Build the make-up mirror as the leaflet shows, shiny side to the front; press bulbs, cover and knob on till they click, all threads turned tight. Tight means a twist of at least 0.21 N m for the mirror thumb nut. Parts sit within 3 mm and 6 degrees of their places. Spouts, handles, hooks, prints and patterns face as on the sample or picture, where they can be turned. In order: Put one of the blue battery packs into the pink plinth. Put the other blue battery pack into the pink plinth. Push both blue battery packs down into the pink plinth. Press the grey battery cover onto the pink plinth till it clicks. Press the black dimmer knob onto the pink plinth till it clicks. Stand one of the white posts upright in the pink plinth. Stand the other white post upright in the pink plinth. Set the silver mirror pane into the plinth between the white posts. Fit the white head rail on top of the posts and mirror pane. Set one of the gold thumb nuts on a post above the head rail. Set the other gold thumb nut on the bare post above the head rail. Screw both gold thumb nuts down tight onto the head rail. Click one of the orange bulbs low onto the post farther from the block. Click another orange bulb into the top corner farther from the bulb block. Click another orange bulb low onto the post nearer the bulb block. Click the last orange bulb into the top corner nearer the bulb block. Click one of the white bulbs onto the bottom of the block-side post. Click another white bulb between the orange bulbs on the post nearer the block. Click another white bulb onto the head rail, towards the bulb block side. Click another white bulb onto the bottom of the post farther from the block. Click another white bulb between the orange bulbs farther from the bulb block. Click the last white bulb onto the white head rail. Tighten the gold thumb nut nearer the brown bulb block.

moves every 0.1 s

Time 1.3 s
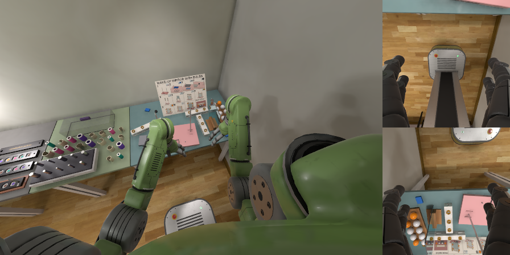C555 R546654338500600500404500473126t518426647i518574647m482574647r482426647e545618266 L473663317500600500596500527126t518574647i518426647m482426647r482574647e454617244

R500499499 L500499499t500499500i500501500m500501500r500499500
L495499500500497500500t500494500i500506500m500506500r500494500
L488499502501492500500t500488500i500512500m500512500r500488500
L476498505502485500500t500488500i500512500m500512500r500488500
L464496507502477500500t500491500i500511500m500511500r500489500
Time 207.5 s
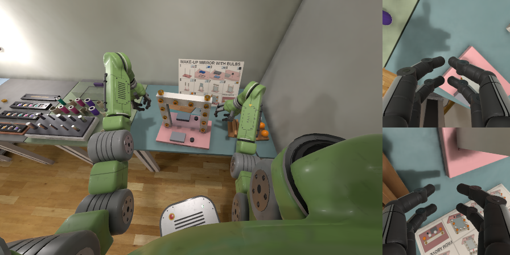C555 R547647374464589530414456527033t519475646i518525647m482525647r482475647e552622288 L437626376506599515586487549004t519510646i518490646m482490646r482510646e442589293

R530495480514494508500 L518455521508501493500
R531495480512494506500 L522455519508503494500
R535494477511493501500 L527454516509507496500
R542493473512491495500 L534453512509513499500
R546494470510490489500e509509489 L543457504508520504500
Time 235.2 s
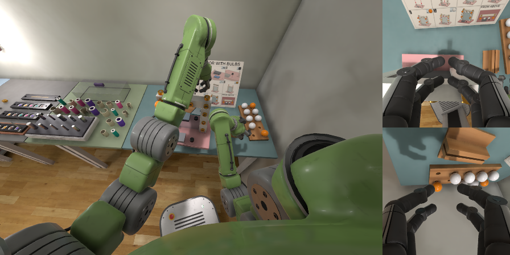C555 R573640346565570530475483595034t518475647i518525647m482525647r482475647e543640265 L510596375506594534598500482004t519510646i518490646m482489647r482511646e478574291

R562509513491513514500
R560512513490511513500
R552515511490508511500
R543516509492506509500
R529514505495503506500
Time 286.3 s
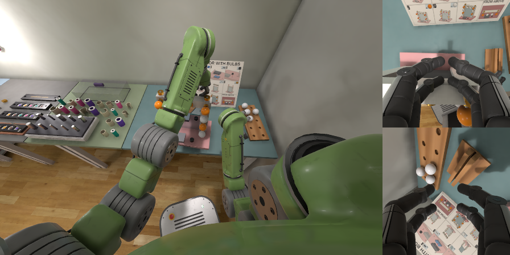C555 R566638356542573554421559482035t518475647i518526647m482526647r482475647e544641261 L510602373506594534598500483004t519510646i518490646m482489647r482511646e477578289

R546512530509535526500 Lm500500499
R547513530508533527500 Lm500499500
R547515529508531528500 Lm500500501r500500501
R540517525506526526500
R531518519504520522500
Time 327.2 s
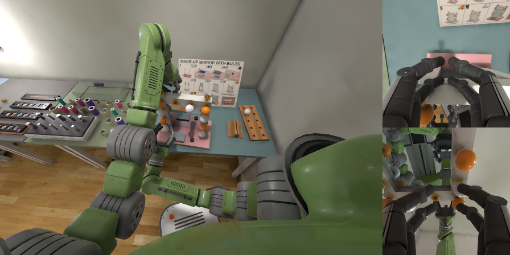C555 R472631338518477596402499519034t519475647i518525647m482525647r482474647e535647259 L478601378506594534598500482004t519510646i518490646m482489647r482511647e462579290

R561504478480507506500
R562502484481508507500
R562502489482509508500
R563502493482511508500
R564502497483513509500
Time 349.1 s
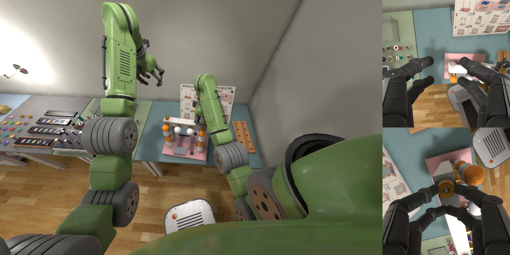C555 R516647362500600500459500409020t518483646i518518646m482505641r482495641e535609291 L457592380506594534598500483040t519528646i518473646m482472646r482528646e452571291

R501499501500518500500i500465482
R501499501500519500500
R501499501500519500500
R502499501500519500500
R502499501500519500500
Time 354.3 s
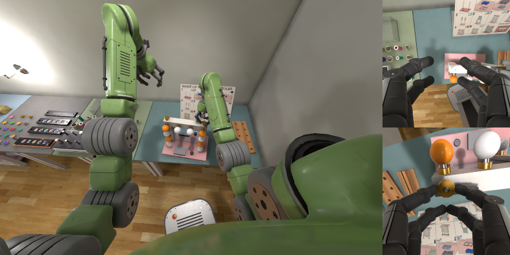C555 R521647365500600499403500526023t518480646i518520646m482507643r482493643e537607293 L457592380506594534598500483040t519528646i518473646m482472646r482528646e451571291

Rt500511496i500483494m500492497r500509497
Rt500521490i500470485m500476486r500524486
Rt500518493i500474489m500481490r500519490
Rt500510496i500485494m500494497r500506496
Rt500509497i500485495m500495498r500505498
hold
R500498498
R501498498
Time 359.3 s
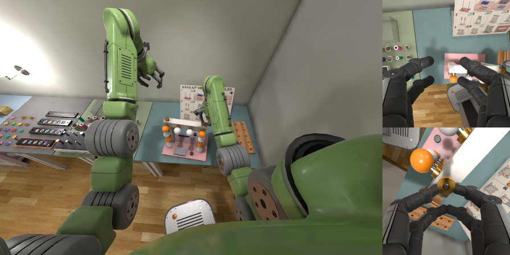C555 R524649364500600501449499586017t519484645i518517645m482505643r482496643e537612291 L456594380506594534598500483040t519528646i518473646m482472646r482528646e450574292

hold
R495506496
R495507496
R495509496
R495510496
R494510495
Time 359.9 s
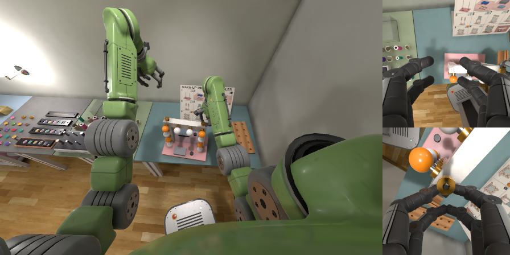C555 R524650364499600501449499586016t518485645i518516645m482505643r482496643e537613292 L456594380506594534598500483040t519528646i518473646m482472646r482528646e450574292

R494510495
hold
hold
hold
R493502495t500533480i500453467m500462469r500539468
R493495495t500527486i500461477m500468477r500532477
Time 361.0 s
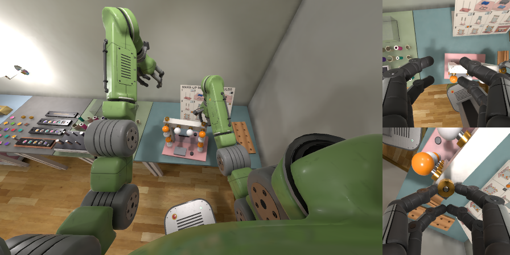C555 R523649362500600500448500586024t518480646i518521646m482507643r482493644e538612291 L456593379506594534598500483040t519528646i518473646m482472646r482528646e451573291

R494500501500472500500t501499501i500501501m500505503r500495503
R496501504500466500500t500513496i500480493m500485494r500515494
R497501504500467500500t500528486i500461478m500466478r500534478
R499500502500479500500t499539476i500451463m500455461r500545461
Ri500456467m500458464r500541463
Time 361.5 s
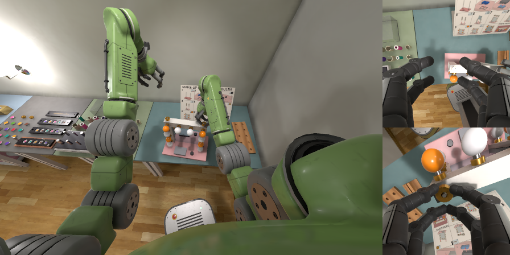C555 R520649363499600499413500550008t520486644i518511643m482505643r482496643e537609292 L457593380506594534598500483040t519528646i518473646m482472646r482528646e452574292

Ri500458468m500458464r500543463
Rt499525484i500467475r500540465
Rm500460466
Rt499493506i500509508m500508505r500491504
Rm500508504
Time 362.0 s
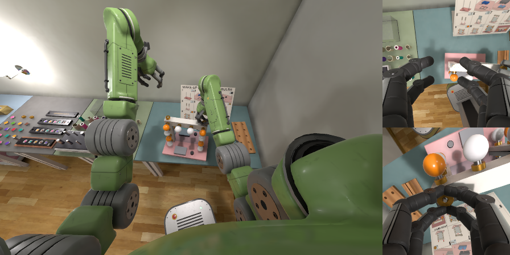C555 R520649364499600499413500549000t519492642i518502640m482504643r482497643e537609293 L457593380506594534598500483040t519528646i518473646m482472646r482528646e452574293

Rt499492504i500509506m500505503r500496503
R505502504500502499500t500509496i500491496m500484492r500517492
R505502504500507499500t500522488i500477486m500469481r500530481
R507502504501514499500t500501501i500511505m500505501r500494501e501500500
R508501503501517499500t500498502i500515506m500507502e502500499
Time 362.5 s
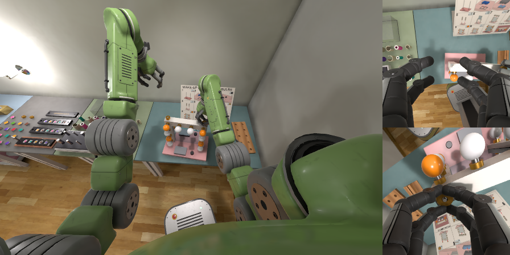C555 R520649364499600499418500557000t519490645i518500641m482506644r482495645e538609293 L457594381506594534598500483040t519528646i518473646m482472646r482528646e452574293

R508501503501511500500i500518507r500493502e502501500
Ri500520507r500494502
Ri500521508r500497501
Ri500522508
Ri500524508r500500501
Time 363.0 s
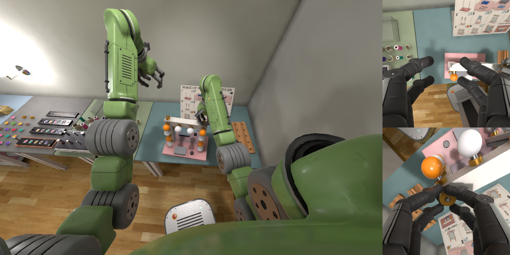C555 R521649364498600500423499563000t519488647i518504643m482513647r482488647e538609293 L457594381506594534598500483040t519528646i518473646m482472646r482528646e452574294

R501501502500500500500i500525508r500501500
Ri500527508m500499500r500501500
Ri500528508
Ri500530508
Ri500531508
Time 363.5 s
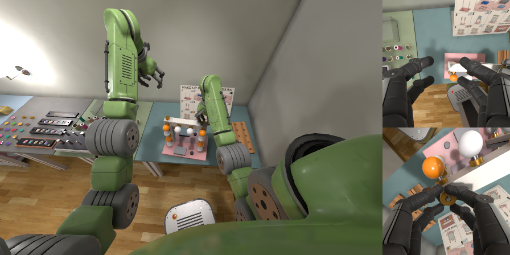C555 R520649363498600499422499562001t519488647i518505644m482513647r482488647e537609293 L457594381506594534598500483040t519528646i518473646m482472646r482528646e451574294

R501502503i500532508m500498500
R500502502i500534508
R500502501i500535508
R500502501i500537507m500497499
R500502500i500538507
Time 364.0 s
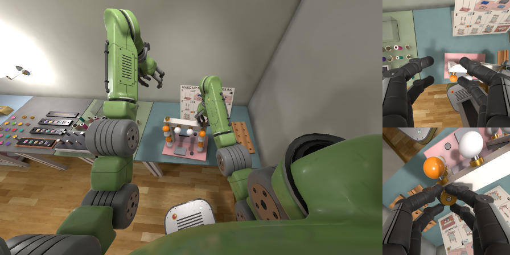C555 R520649362498600499422499562002t519488647i518506645m482514648r482488647e537609292 L456594381506594534598500483040t519528646i518473646m482472646r482528646e451574294

R499502500i500539507
R498503500i500539506m500496498
R499502498i500503500m500496498
R500500495t500496500i500485496m500503500r500496500
R500499494t500490500i500485495m500511501r500490500
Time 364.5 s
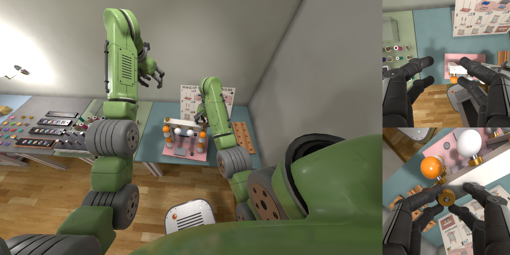C555 R520649360498600499422499563028t519486647i518530650m482512646r482487647e538610288 L457594379506594534598500482040t518528646i518473646m482472646r482528646e452574291

R500498495t500486500i500493494m500516501r500485500
R500497498i500500497m500516500
Rm500509500
R500498500i500501501
Rt500499500
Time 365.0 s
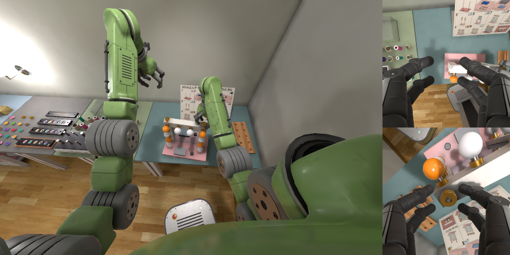C555 R520649360498600499423499563038t519474647i518527646m482528647r482473647e538610288 L457594380506594534598500483040t519528646i518473646m482472646r482528646e451574292

Rm500499500
hold
hold
hold
R504500507500500499500t500501500i500499500m500499500r500501500
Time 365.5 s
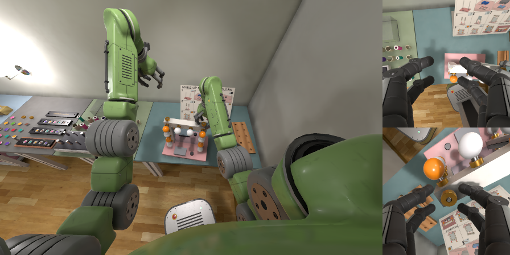C555 R520649360499600500423499563038t519473647i518527647m482527647r482473647e538610288 L457594380506594534598500482040t519528646i518473646m482472646r482528646e451574292

R508501515
R507501512500500499500
R503501504t500503500i500497500m500497500r500503500
Rt500508500i500492500m500492500r500509500
Rt500512500i500488500m500488500r500512500
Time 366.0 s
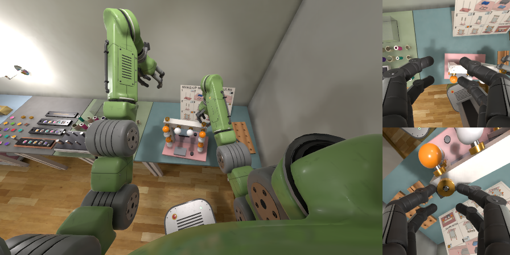C555 R523649364500600499423500563031t519477647i518524647m482524647r482476647e538609291 L457594380506594534598500483040t519528646i518473646m482472646r482528646e451574291

Rt500506498i500490497m500490497r500510497
Rt500501500i500499500m500499500r500502500
R499500498t500499500m500497500r500503500
Rt500511497i500484495m500488496r500512496
Rt500521491i500471487m500474488r500526487
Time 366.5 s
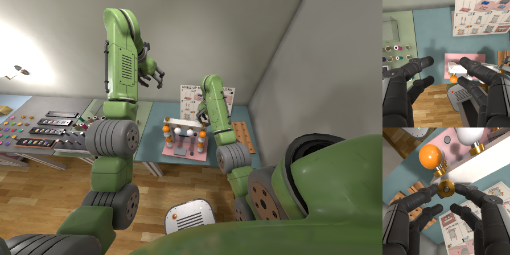C555 R523649364500600499423500563021t519482647i518519647m482510644r482490645e538609292 L457594380506594534598500483040t519528646i518473646m482472646r482528646e451574291

Rt500527487i500463481m500469482r500532481
Rm500477486r500523486
Ri500464481m500478487
Rt500533481i500453469m500468477r500532477
R499498499501499500500t500535479i500451466m500465474r500535474
R500498498501502500500t500536478i500451465m500465473r500535473
R501499498500508500500i500451465e500499501
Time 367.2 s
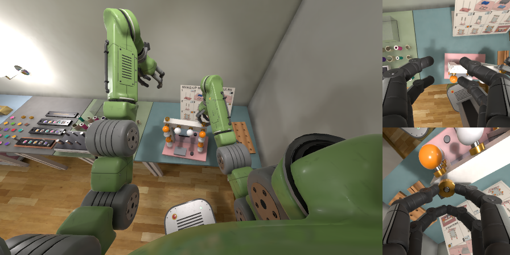C555 R523650364500600500424500565018t518484646i518518646m482505642r482496642e538610291 L457594380506594534598500483040t519528646i518473646m482472646r482528646e451574291

R501499497500513500500
R501499497500515500500
R501499498500511500500
R501499498500506500500
hold
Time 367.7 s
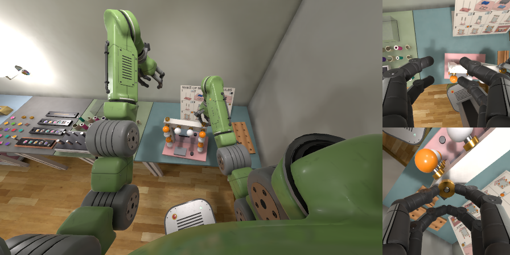C555 R523650363500600500436500577019t517484646i518519646m482505642r482496642e538611291 L457594380506594534598500483040t519528646i518473646m482472646r482528646e452574291

R500499499
hold
Rt501520491i500471487m500480489r500520489
R500498499t500499500i500499500m500499500r500501500
Ri500501500m500501500r500499500
Rt500499500i500501500m500501500
Rt500499499i500501499m500501499r500499499
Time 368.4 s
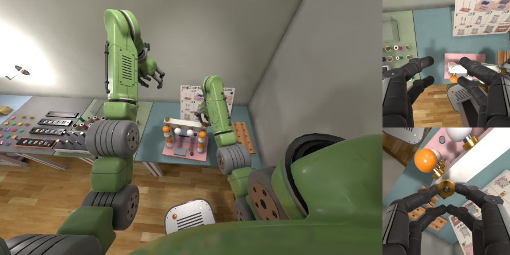C555 R523650363500600500437500577024t517481647i518521647m482507643r482493643e538611291 L457595380506594534598500483040t519528646i518473646m482472646r482528646e451574291

Rt500498500i500502500m500502500r500498500
Rt501492500i500507499m500512502r500487502
Rt501492500i500507500m500515503r500485503
Rt501495500i500504500m500514503r500485503
Rt501499500i500501500m500510502
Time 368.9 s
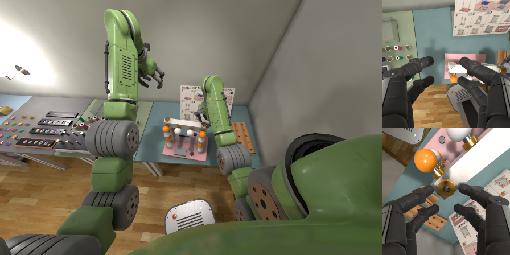C555 R523650363500600500437500578038t518473646i518527647m482521645r482478645e538611291 L457594380506594534598500483040t519528646i518473646m482472646r482528646e451574291

Ri500499500r500495501
R500497499m500503501r500497501
R500494498
R500491498i500499500
R500487498
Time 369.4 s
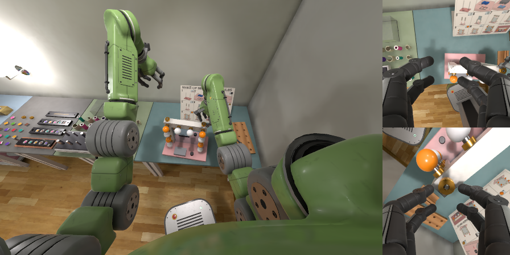C555 R523647363500600500437500578037t518474646i518526647m482526647r482475646e538609291 L457594380506594534598500483040t519528646i518473646m482472646r482528646e451574291

R500486499
R500488499
R500493499
hold
hold
R499499498
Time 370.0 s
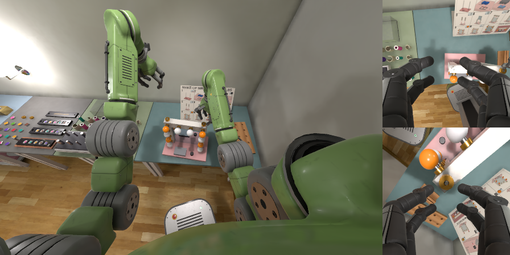C555 R523643364500600500437500578036t518474646i518526647m482526647r482475646e538606292 L457595380506594534598500483040t519528646i518473646m482472646r482528646e451574291

hold
R500497500501500499500t500494500i500506500m500506500r500493500
R502495503504499499500t500489500i500511500m500512500r500488500
R503489506507497499500t500489500i500511500r500488500
R503483510510496498500i500508500m500508500
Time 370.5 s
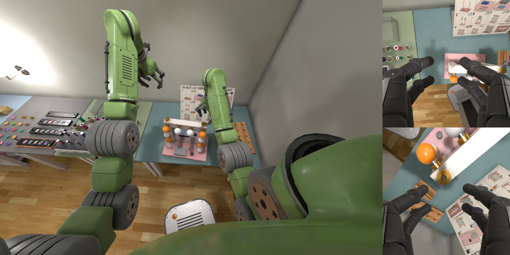C555 R524640366501600507435495576056t518463646i518535647m482536647r482464646e538606291 L457595380506594534598500483040t519528646i518473646m482472646r482528646e451574291

R502476513510498498500
R499472512508503498500
R498474509507504499500
R498481506505502500500
R500489503503501500500
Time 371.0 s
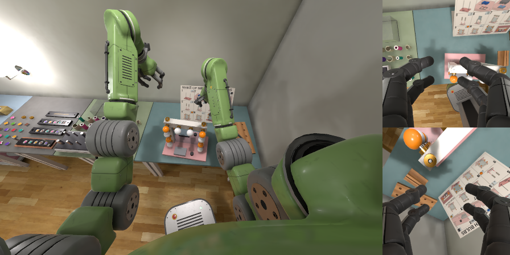C555 R524628372504598520437487576060t518462646i518538647m482538647r482462646e537604293 L457595380506594534598500483040t519528646i518473646m482472646r482528646e452574291

hold
R500498499
hold
hold
hold
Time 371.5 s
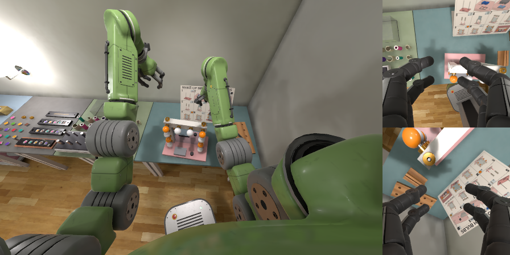C555 R524628373504598520437487576060t518462646i518538647m482538647r482462646e537604294 L457594380506594534598500483040t518528646i518473646m482472646r482528646e451574291

hold
hold
hold
hold
hold
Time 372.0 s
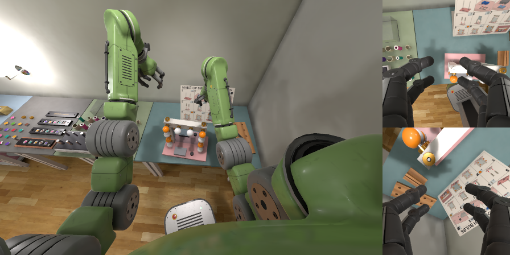C555 R524628373504598520437487576060t518462646i518538647m482538647r482462646e537604294 L457595380506594534598500483040t519528646i518473646m482472646r482528646e452574291

done
